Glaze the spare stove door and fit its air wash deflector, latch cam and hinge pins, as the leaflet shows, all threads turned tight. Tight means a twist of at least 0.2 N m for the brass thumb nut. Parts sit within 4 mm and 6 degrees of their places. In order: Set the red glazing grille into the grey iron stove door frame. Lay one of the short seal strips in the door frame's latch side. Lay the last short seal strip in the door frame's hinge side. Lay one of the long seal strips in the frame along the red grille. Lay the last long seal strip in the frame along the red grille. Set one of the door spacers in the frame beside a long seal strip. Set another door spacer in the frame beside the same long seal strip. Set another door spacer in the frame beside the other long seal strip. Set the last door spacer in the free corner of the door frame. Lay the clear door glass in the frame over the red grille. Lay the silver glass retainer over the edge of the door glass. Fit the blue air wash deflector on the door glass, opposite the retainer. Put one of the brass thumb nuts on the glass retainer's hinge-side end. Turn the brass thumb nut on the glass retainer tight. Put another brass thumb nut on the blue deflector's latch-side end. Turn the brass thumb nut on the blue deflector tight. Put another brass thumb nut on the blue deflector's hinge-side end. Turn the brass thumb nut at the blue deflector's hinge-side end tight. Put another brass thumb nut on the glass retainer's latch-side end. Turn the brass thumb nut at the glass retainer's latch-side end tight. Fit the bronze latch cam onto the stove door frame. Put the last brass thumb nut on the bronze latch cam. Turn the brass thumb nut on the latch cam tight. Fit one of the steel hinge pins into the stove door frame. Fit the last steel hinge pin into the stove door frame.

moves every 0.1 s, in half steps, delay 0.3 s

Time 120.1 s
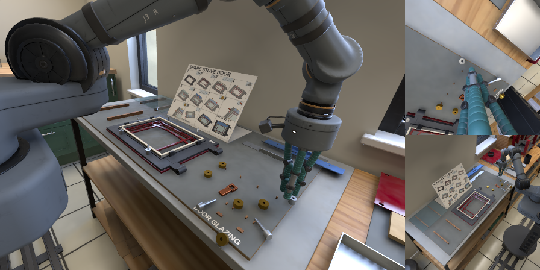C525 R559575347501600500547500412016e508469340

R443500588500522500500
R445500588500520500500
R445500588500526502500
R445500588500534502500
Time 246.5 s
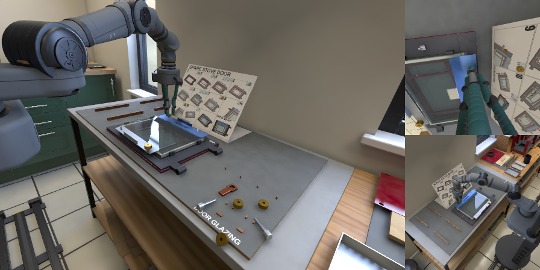C525 R465578474500600500514500599023e448487420

R500500500
hold
hold
hold
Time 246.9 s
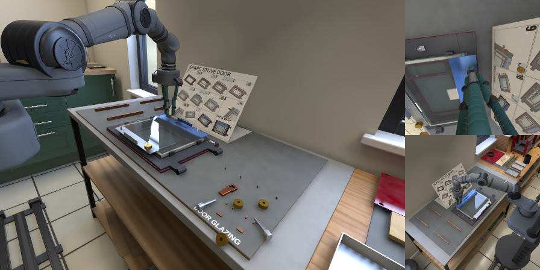C525 R465578474500600500514500599023e448487420

hold
hold
R500502500500542500500
R500502500498586500500
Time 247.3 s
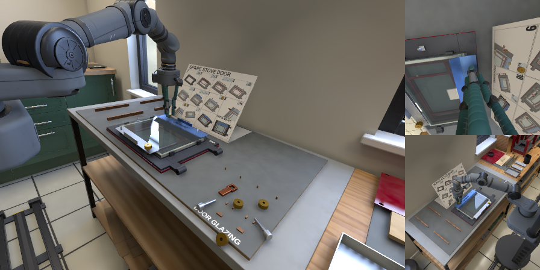C525 R465578474500600500514500599023e448487420

R500502500498602500500
R500502500500604500500
R500502500500604500500
R500502500500604502500
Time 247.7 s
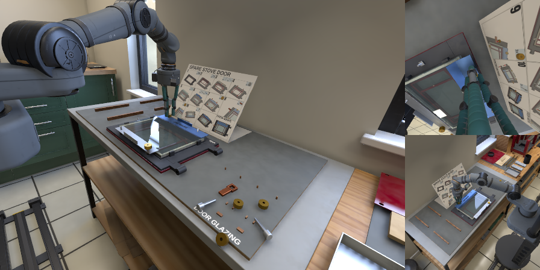C525 R465578474500600499560500580023e448487421

R500502500500602500500
R500502500500604500500
R500502500502604500500e503500494
R500502500500604500500
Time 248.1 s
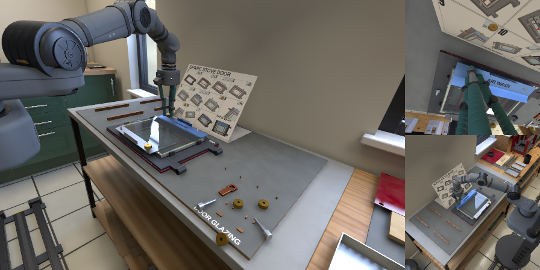C525 R465578474500600499599500516023e448486421

R502502500500604500500
R502502500500604500500
R502502500502604500500
R502502500502604500500
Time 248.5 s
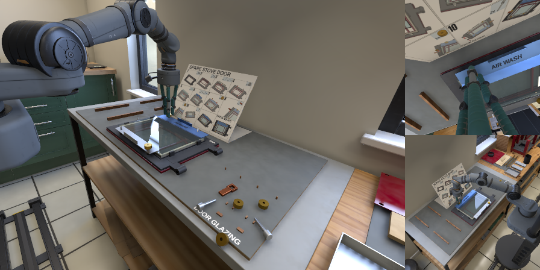C525 R465578474500600499582500442023e448487421

R502502500500604500500
R502502500500606500500
R502502500500604500500
R502502500500602500500
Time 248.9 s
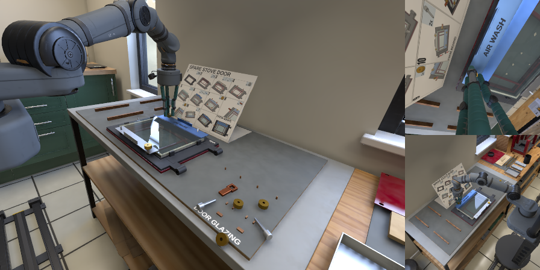C525 R465578474500600500518500402023e448486421

R502502500500604500500e502502498
R502502500500604500500
R502502500500604500500
R502502500500604500500
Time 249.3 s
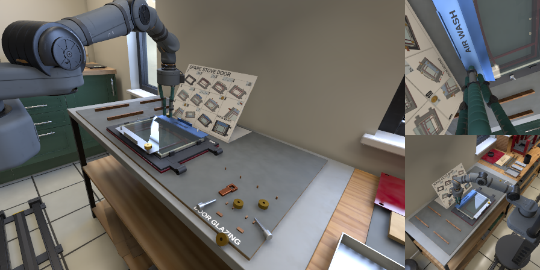C525 R465578474500600500444500417023e447485421

R502502498500604500500
R502502498500604500500
R502502498500604500500
R502502498500590500510
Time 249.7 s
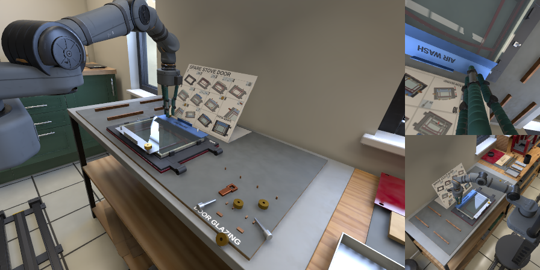C525 R465578474500600500402500480023e447485421

R502502498500514500509
R502502498500436500500
R500500500500396500500
R498498502500388500500e504510498
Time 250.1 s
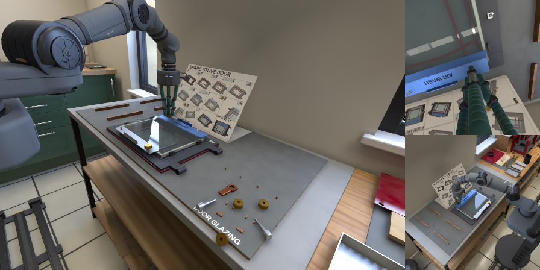C525 R465579474500600500405500530028e447484422

R498500502500388500500
R500500500500388500500
R500500500500388500500
R498500500500388500500
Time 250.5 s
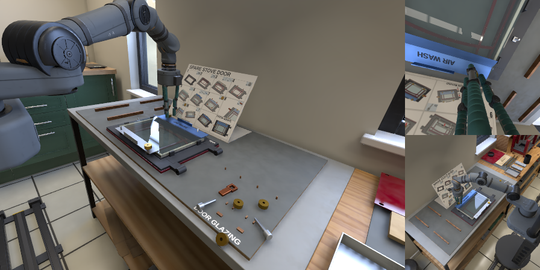C525 R465579474500600500412500453033e447485421

R500502500500390500500
R500502500500388500500
R500500500500388500500
R500500500500388500500
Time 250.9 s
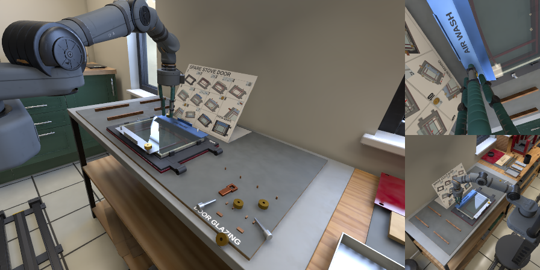C525 R465579474500600500475500403032e448485421

R500500500500388500500
R500502500500388500500
R500500500500388500500
R500500500498390500500
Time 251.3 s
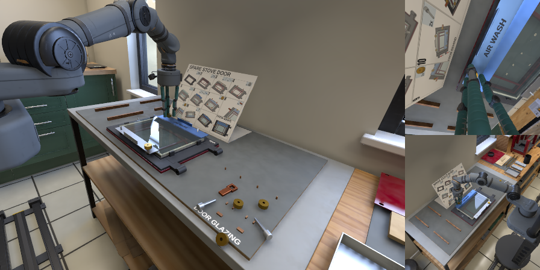C525 R465579474500600500555500417032e448486421

R500500500498390500500
R500502500500390500500
R500500500500388500500
R500500498500388500500e504508498
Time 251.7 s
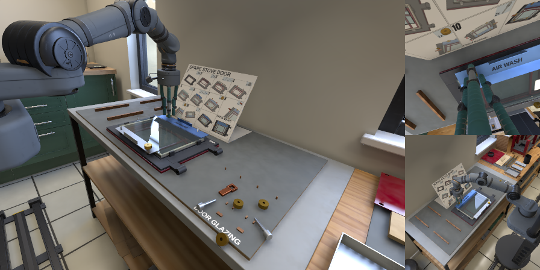C525 R465579474500600500599500484032e448486421

R500500500500388500500
R502500500500388500500
R500500500500388500500
R498502500500388500500
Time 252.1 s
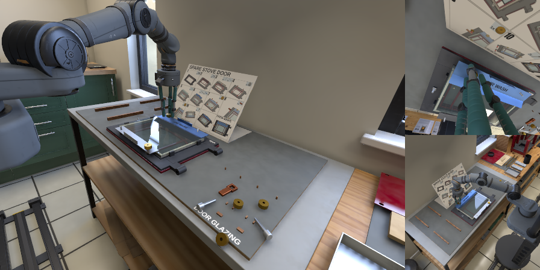C525 R465579473500600500578500562032e448487420

R500500500500388500500
R502500500500390500500
R500500500500390498500
R500502500500396498500
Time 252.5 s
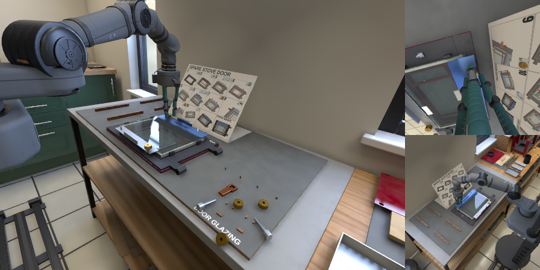C525 R465579473500600500506500600032e448487420

R500500500500434500500
hold
R500500500500498500500
hold
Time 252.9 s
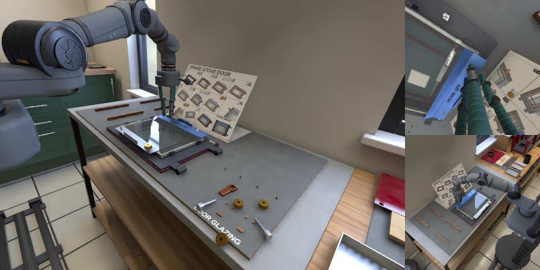C525 R465579473500600500441500581032e448487420

R500500500500508500484
R500500500498546500500
R500500500498588500500
R500500502500608500500e502506498
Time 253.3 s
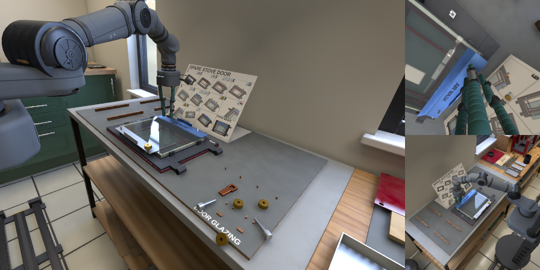C525 R465579474500600500442500581032e448487420

R500500500500612500500
R500500500500610500500
R500500500500612500500
R500500500500612500490
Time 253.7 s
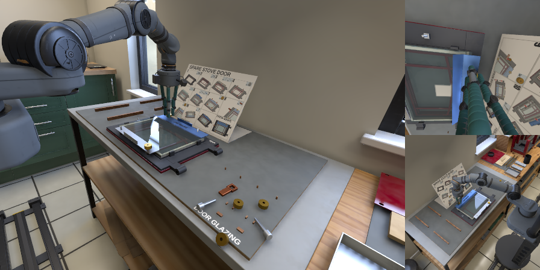C525 R465579474500600500510500599024e448488421

R500500500500612500500
R500500500500610500500
R500500500500612500500
R500500500500612500500e502502498
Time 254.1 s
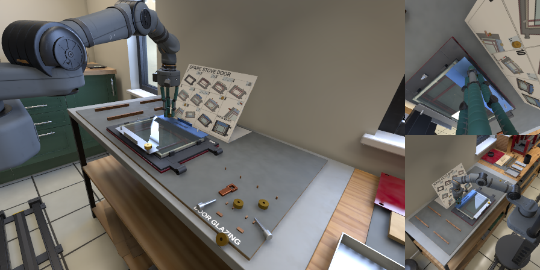C525 R465579474500600500580501560023e448487421

R500500500500610500500
R500500500500612500500
R500500502500612500500
R500500502500610500500
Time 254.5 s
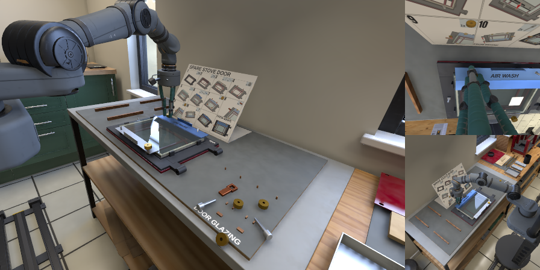C525 R465579474499600500600501491023e448487421

R502500502500612500500
R502500502500612500500
R502500500500612500500
R502500500500612500500e502502498
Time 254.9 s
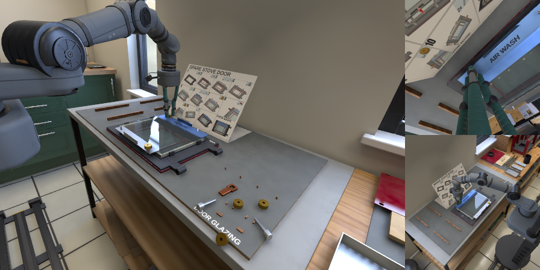C525 R465579474499600500552500415023e448486421

R502500500500612500500
R502500500500612500500
R502500500500612500500
R502500500500612500500
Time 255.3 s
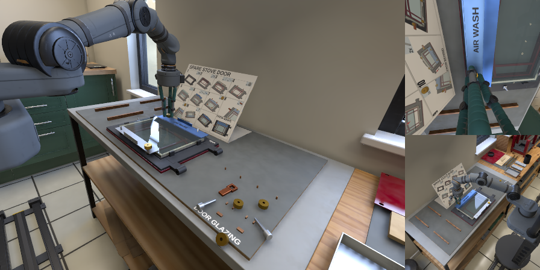C525 R465579474500600501472500404023e448486421

R502500500500612500500
R502500500500612500500
R502500500500610500500
R502500498500612500500
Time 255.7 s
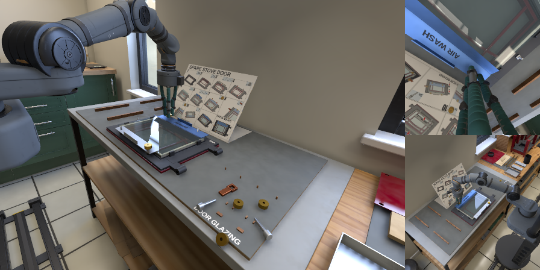C525 R465579474500600500410500456023e447485421

R502500498500596500510e502502500
R502500498500520500509
R500500498500438500500
R496500500500396500500
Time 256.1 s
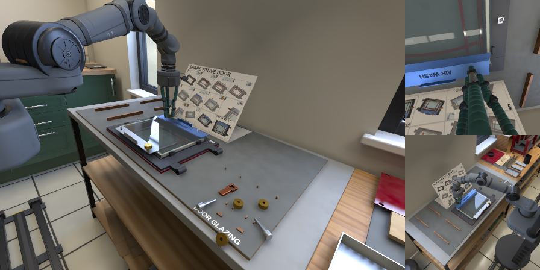C525 R465579474501600500405500532025e447485422

R498500502500388500500
R500500500500388500500
R500500500500388500500
R498500500500388500500
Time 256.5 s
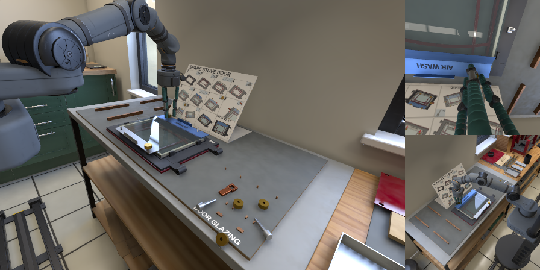C525 R465579474501600500404501472032e447485421

R498500500500388500500
R500500500500388500500
R500500500500388500500
R500500500500388500500
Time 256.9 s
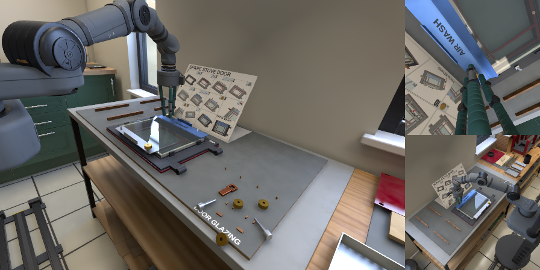C525 R465579474500600501456501410032e447485421

R500500500500390500500
R500500500500388500500
R500500500500390500500
R500500500500390500500e504510502
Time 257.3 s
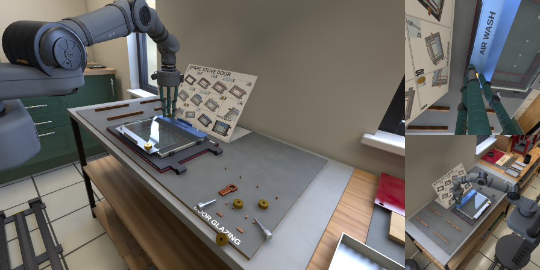C525 R465579474500600501537501407032e448485421

R500500500500388500500
R500500500500388500500
R500500500500388500500
R500500500498388500500
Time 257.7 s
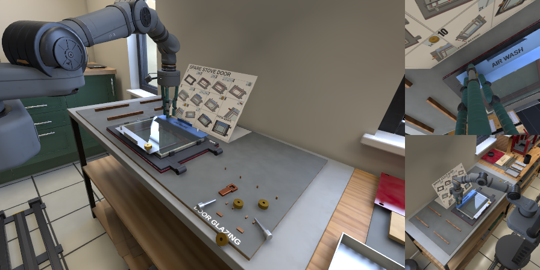C525 R465579474499600500593501464032e448487420

R500500500500388500500
R500500500500390500500
R502500500500388498500
R500500500500388498500
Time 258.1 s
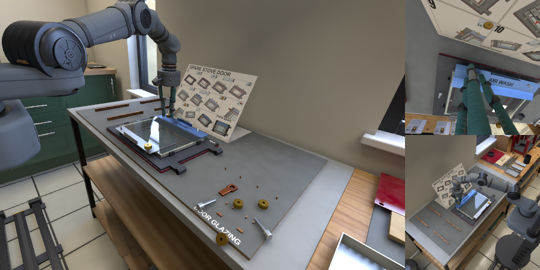C525 R465579474499600500589501545032e448487421

R500500500500388500500
R500500500500388500500
R500500500500388500500
R500500500500390500500
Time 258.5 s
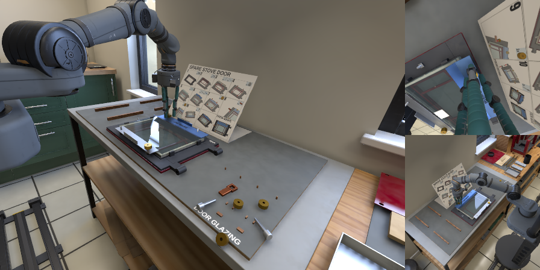C525 R465579474500600500527500596032e448487421

R500500500500398500500e504508496
R500500500500434500500
R502500500500476500500
R500500500
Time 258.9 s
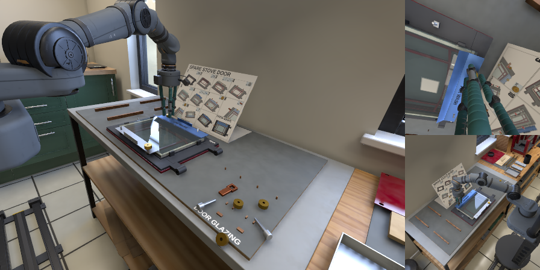C525 R465579474500600500449500586032e448488420

hold
R498500500500508500484
R500500500500546500500
R500500500500588500500
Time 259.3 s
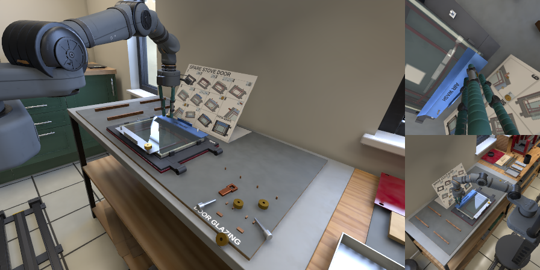C525 R465579474500600500440500580033e448488420

R500500500500608500500
R500500500500610500500
R500500500500612500500
R500500500500612500500
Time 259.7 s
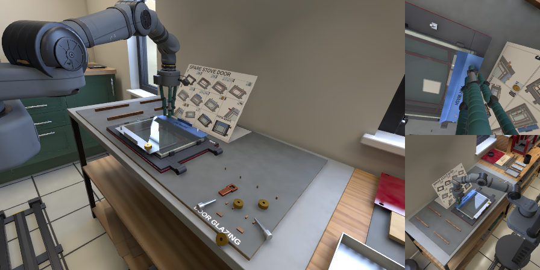C525 R465579474500600500489500599024e448488420

R500500500500612500490
R500500500500612500500
R500500500500612500500
R500500500500612500500e502504498
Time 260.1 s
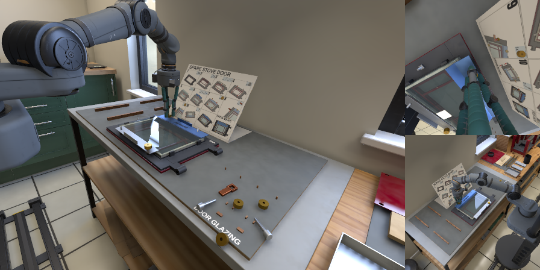C525 R465579474500600500566500575023e448487421

R500500500500612500500
R500500500500610500500
R500500500500612500500
R500500500500612500500
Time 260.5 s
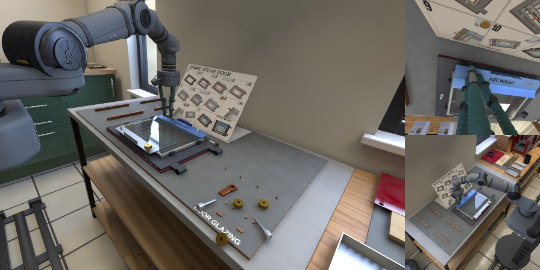C525 R465579474500600500600500502023e448487421

R500500500500610500500
R500500500500612500500
R502500500500612500500
R502500500500612500500e502502498
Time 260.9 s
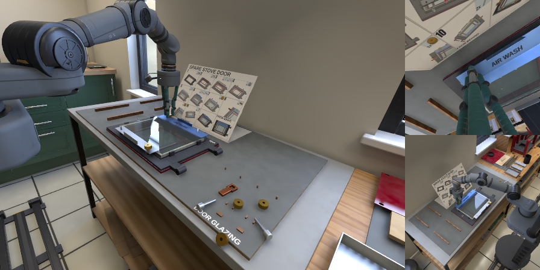C525 R465579474500600500569500428023e448487421

R502500500500612500500
R502500500500612500500
R502500500500612500500
R502500500500612500500
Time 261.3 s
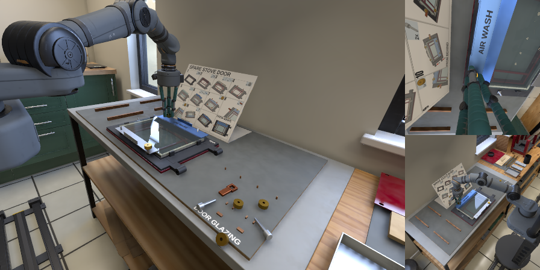C525 R465579474500600500493500400023e448486421

R502500500500610500500
R502500500500610500500
R502500498500612500500
R500500498500612500500e502502500
